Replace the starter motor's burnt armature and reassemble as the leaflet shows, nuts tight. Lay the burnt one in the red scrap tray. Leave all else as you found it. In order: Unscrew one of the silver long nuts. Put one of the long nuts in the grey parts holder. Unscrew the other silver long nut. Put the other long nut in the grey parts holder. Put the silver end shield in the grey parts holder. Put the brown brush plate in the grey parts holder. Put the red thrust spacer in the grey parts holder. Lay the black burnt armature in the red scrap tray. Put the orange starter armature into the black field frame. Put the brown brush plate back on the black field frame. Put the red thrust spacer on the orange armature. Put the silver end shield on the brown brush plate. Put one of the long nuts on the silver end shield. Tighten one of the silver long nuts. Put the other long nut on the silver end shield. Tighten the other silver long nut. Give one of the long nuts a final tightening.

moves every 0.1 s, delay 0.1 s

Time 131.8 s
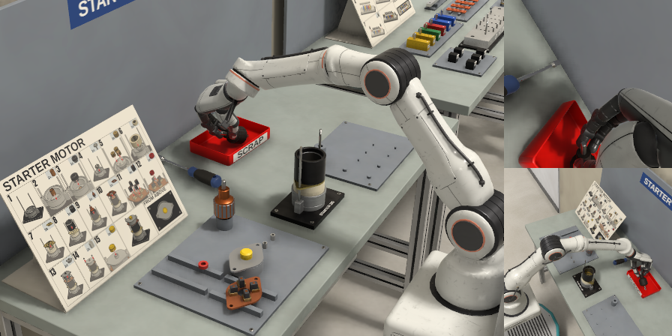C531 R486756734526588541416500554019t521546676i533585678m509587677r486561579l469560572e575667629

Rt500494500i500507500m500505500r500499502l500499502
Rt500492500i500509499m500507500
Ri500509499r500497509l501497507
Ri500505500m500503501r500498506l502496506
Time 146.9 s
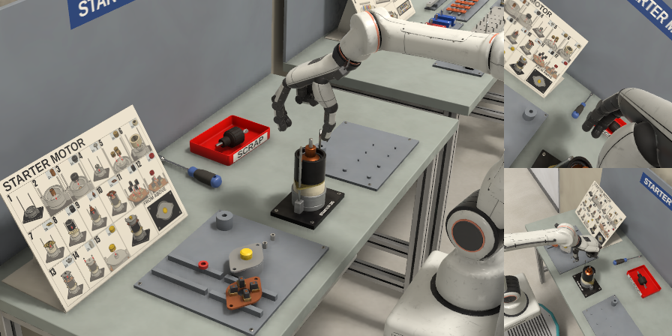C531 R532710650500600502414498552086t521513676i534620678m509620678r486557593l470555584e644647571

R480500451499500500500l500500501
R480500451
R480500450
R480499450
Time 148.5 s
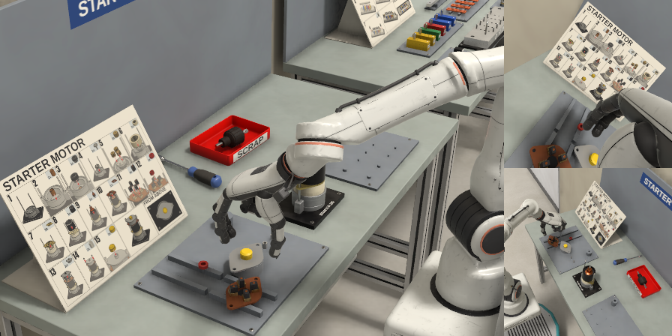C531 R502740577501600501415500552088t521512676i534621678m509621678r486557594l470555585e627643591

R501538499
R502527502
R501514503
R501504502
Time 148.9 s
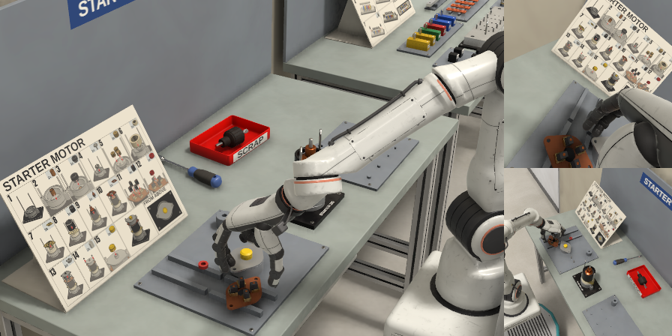C531 R502752576501600500415500552088t521512676i534621678m509621678r486557594l470555585e622643589

hold
hold
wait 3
R500499502
hold
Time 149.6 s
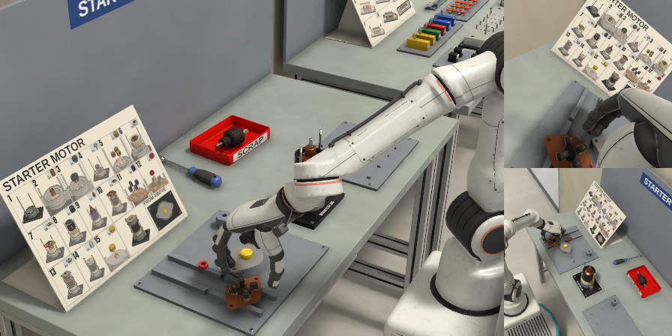C531 R502753577500600500415500552088t521512676i534621678m509621678r486557594l470555585e622643589

hold
hold
R498506499
R494512498
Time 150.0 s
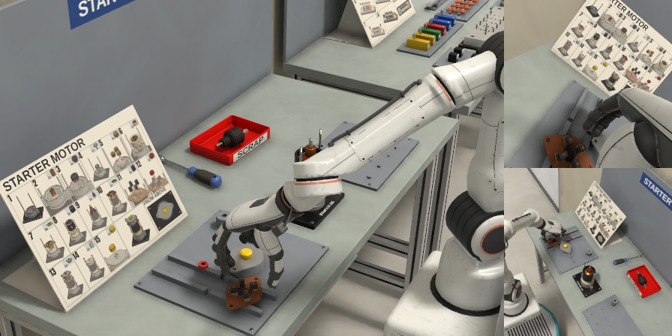C531 R502753577500600500415500552088t521512676i534621678m509621678r486557594l470555585e621643589

R493517498
R495519499
R498518500
R500515500
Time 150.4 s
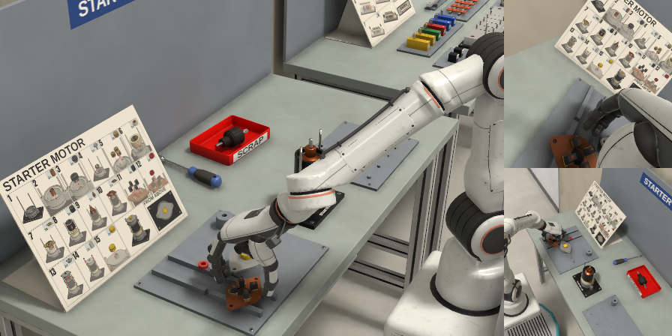C531 R499760576501600500415501552088t521512676i534621678m509621678r486557594l470555585e615643587

R501507500
R501501501
hold
Rt500504500i500497500m500497500
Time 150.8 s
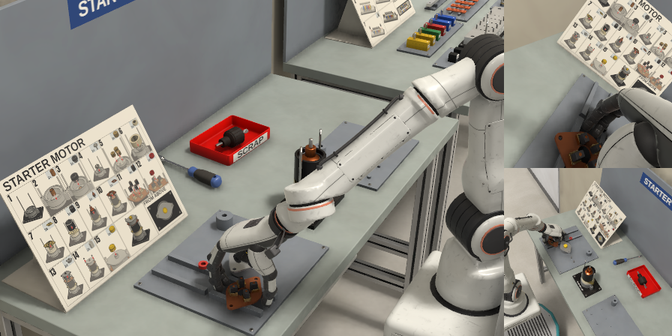C531 R499764576500600500415500552088t521512676i534621678m509621678r486557594l470555585e613643587

Rt500506500i500495500m500495500
Rt500506500i500495500m500495500
Rt500505500i500495500m500495500
Rt500504500i500495500m500495500
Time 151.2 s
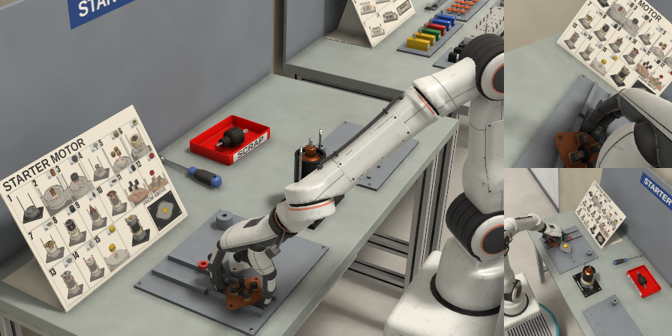C531 R499764576500600500415500552077t522518676i533616678m509616678r486557594l470555585e613643587

Rt500504500i500495500m500495500
Rt500504500i500495500m500494500
Rt500501500i500499500m500499499
Rt500506500i500499500m500498499r500500498l500501498
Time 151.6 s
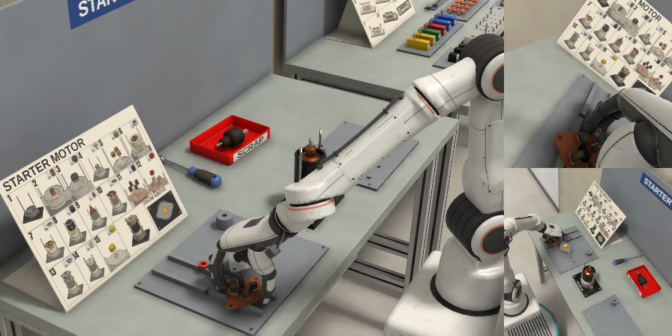C531 R499764576500600500415500552072t522519676i534612678m509612678r486557594l470555585e613643587

Rt500510500i500497500m500497499r500500496l501501496
Rt500511499
Rt501511499i499494499m499494499r500500496l501501496
Rr499500496l501501497
Rr499500496l501501497
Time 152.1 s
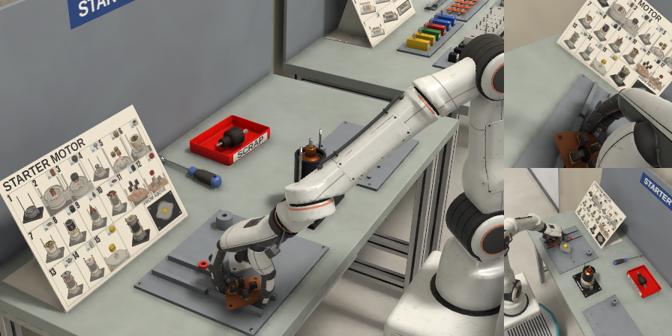C531 R499764576500600500415500552070t521521677i534612678m509612678r486557589l470557580e613643587

Rm500494499r500501496l500501497
R501498500
R501489500t500510499r500501496l500501497
R500478501
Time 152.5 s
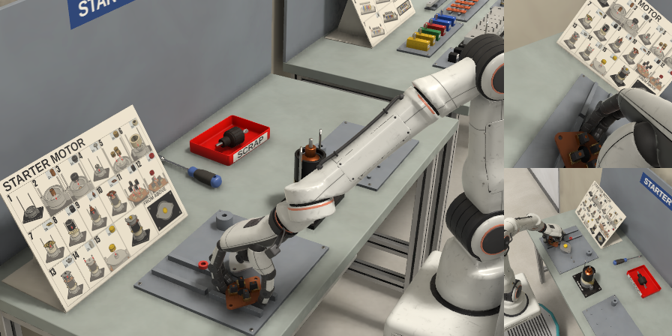C531 R499763576501600500415500552070t522521677i533612678m509612678r486558585l470558576e614643587

R500465501r499501496l500501497
R501456502
R503451505500499500500
R505451510i500495500r500502499l500500499
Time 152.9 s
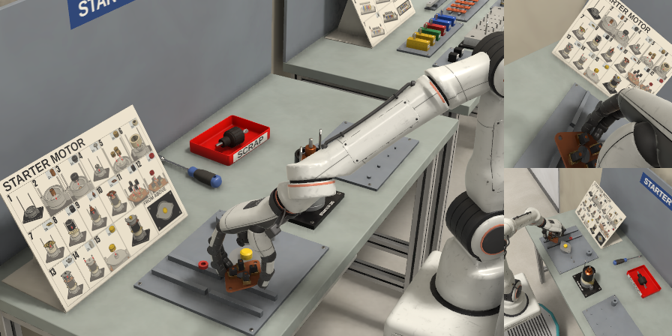C531 R499747576500600500415500552070t521521677i533612678m509612678r486559581l469559573e623643590

R507453516
R510454522
R513461530
R515467536
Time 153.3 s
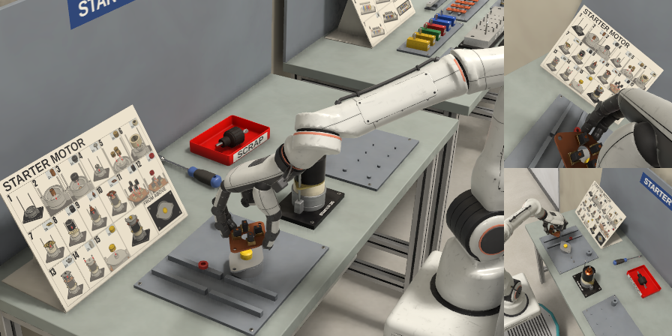C531 R503727584499600500414500551070t521521677i534612678m509612678r486560580l469559572e635644591

R518475541
R520482544
R520489546
R520493546
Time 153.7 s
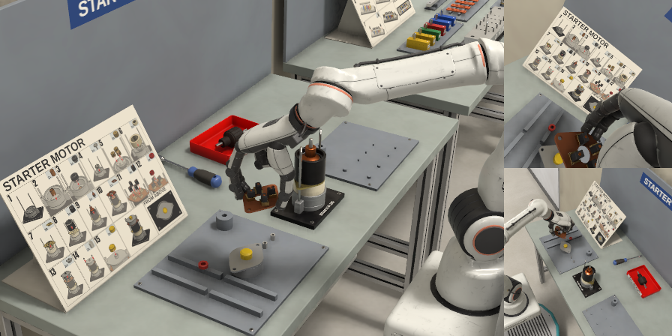C531 R509718599500600499414500551070t521521677i534612678m509612678r486560580l469559572e643645590

R521497548
R521499548
R521500547
R521500547
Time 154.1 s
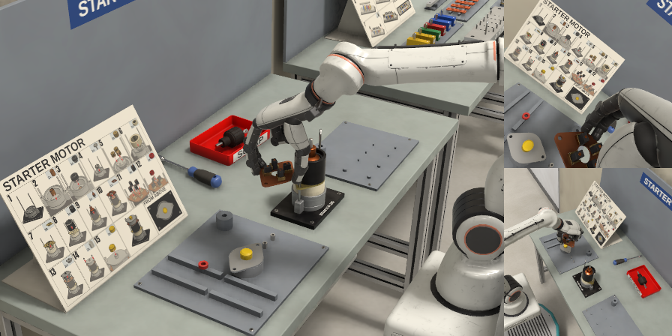C531 R519717622500600499414500551070t521521677i534612678m509612678r486560580l469559572e649647580

R520499547
R521499547
R521500546
R520500546
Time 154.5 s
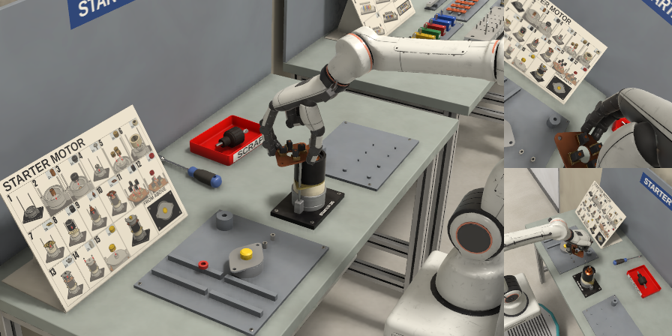C531 R528717642499600499414500551070t521521677i534612678m509612678r486560580l469559572e644647573

R519500545
R518500541
R515500533
R511500523501501499500
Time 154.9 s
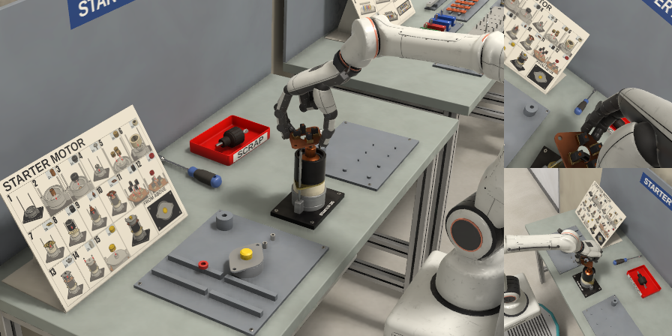C531 R536716661499600499414500551070t521521677i534612678m509612678r486560580l469559572e636645573

R506500511
R502500503
hold
hold
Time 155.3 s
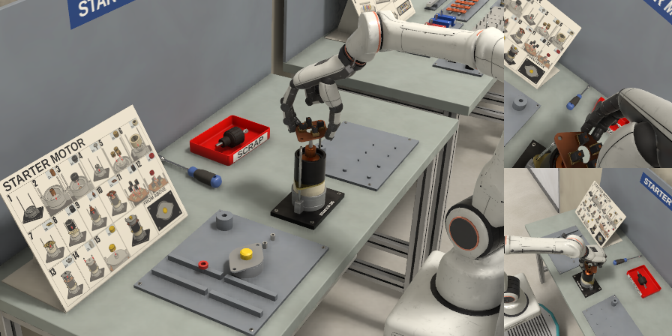C531 R538717666500600500414500551070t521521677i534612678m509612678r486560580l469559572e634645574

hold
hold
R500499499
hold
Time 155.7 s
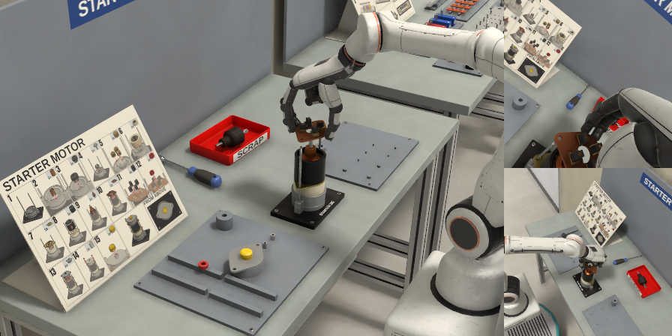C531 R538717665500600500414500552070t521521677i534612678m509612678r486560580l469559572e634645573

hold
hold
R501505500
R501509500500501500500
R500507500
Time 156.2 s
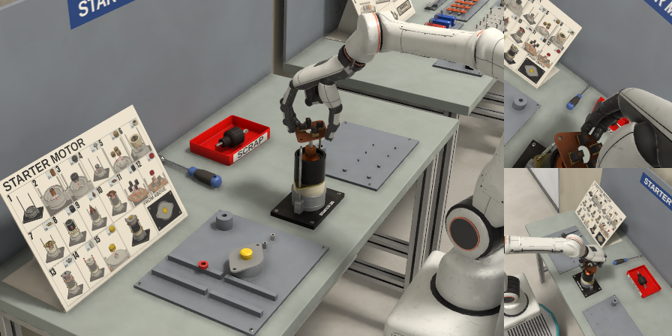C531 R538717665500600500414500551070t521521677i534612678m509612678r486560580l469559572e634645573

hold
hold
hold
R501501500
R501503500
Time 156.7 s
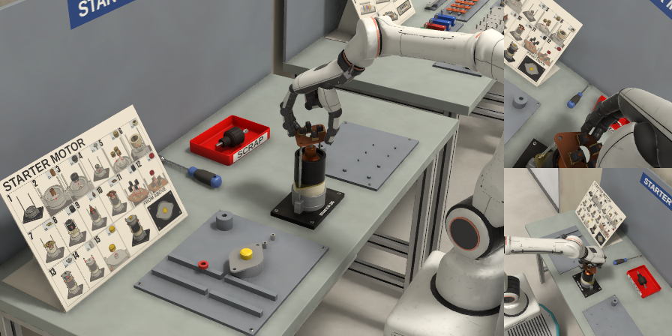C531 R538719665500600500415500552070t521521677i534612678m509612678r486560580l469559572e634645574

R501505500
R500505500
R500505500t500511499i499494500m501495500r499501499
R500505500
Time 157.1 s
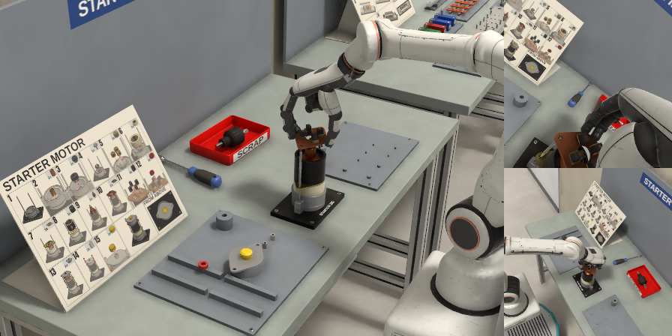C531 R538722665500600500415500552070t521521677i534612678m509612678r486560580l469559572e634645574

R500505500
R501505500
R501505500
R500504500
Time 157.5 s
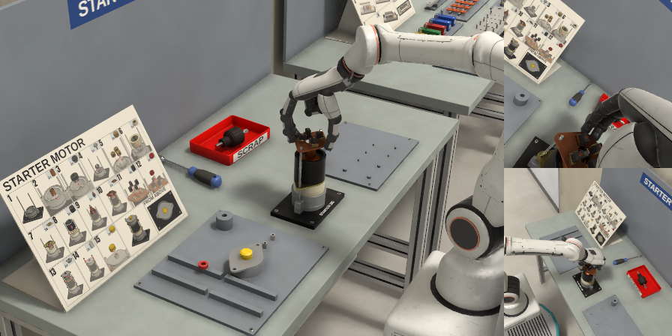C531 R538724665500600500415500552070t521521677i534612678m510612679r485561579l468559572e634645574

R500504500
R501505500
R501505500
R500505500
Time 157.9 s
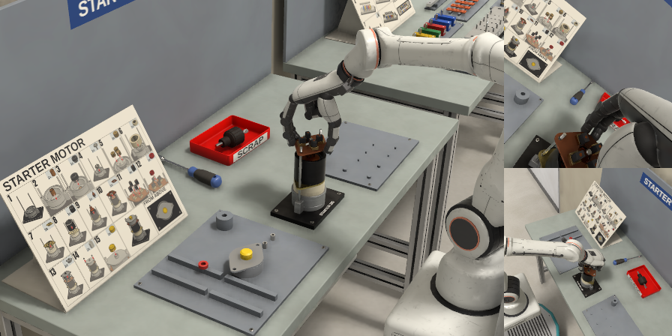C531 R538727665500600500415500552070t521521677i534612678m510612679r485561579l468559572e634645574

R500505500
R500505500t502511499
R500504500
R501504500
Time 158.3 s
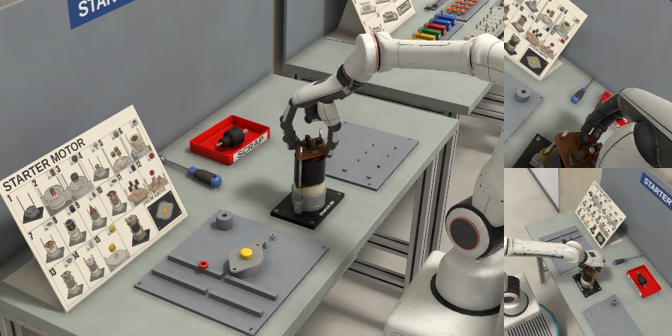C531 R538729665500600500415500552070t521521677i534612678m510612679r485561579l468559572e633645575

R501505499
R500505499
R500504500
R500504500
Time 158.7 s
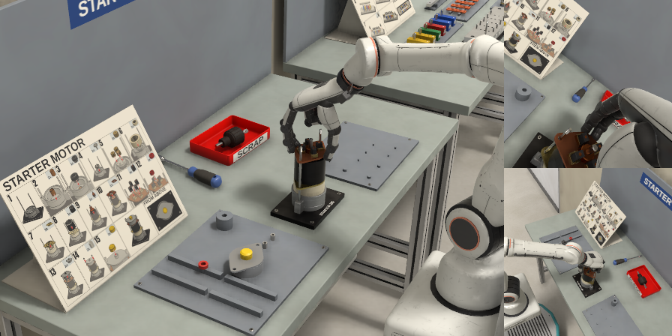C531 R538731665500600500415500552070t521521677i534612678m510612679r485561579l468559572e633644575

R501504500
hold
R500499500
hold
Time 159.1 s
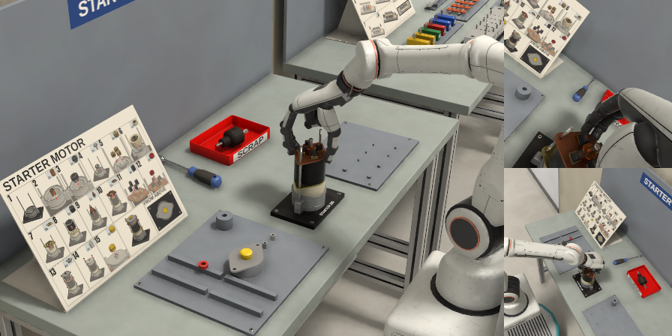C531 R538732665500600500415500552070t522521677i534612678m510612679r485561579l468559572e633644575

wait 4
Rt501507499i499496499m500496499
Rt500502500i500499500m500499500
Rt500499500i500501500m500501500
Rt500499500i500502500m500502500
Rt500499500i500502500m500502500
Rt500498500i500503500m500503500
Rt500494500i500506500m500506500r500499502l500499502
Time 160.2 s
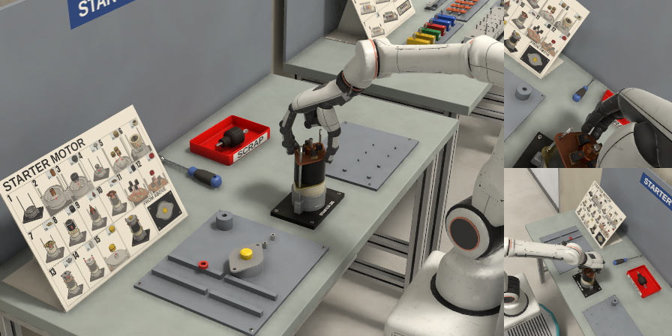C531 R538732665500600500415500552074t521519677i533613678m510614679r485561579l468559572e633644575

Rt500493500i500507500m500508500r500498506l501498505
Rt500495500m500505499r500498505l502496506
Rm499502499r500498509l501498507
hold
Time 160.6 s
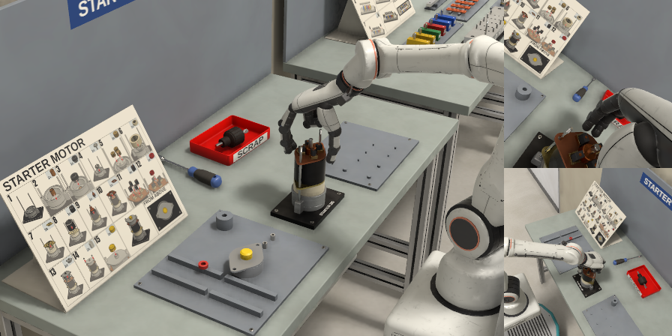C531 R538732665500600500415500552088t521512677i534621678m510621678r485559585l469556578e633644575

Rr500499507l500500504
Rr500500503
Rr500500503l501500502
Rl501500502
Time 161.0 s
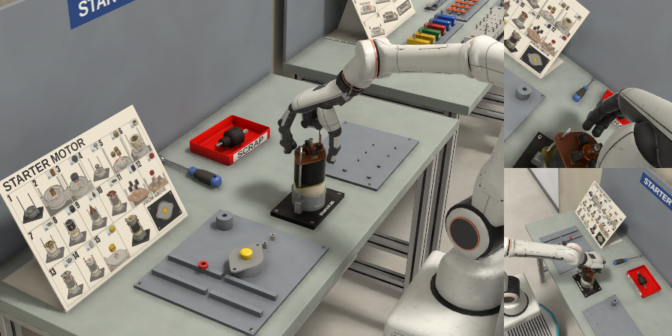C531 R538732665500600500415500552088t521512677i534621678m509621678r486557593l469556583e633644575

R501497499l501500502
R501488499500498500500
R501477500500496500500t500504500i500498500m500497500
R500465501500493500500t500509500i500492500m500491500
R497459498500490500500t500512500i500489500m500488500
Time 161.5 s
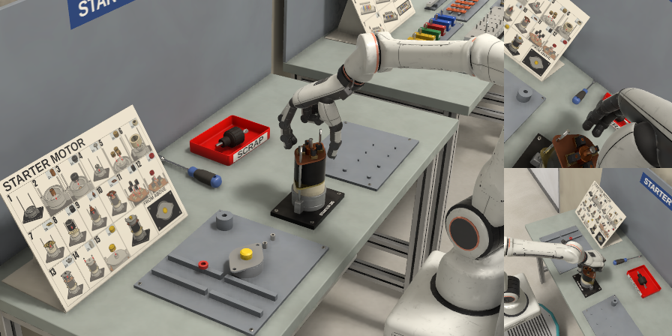C531 R538725665500600500413500548085t521513677i534620678m509620678r486557594l470555585e633645574

R488463488500488500500t500511500i500489500m500488500
R478473477499486500500t500510500i500488500m500488500
R470485468499484499500t500509500i500487500m500488500
R466496465499484500500t500509500i500487500m500488500
